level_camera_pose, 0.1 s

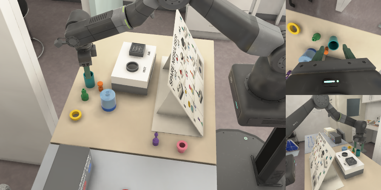R -210 847 852, 0 100 0, -19 0 98, 62. Base. Camera 1737, 1 76 65, 100 -1 0
R448712463500600500481500598062 B500500500

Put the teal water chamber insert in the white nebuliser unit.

R448713463
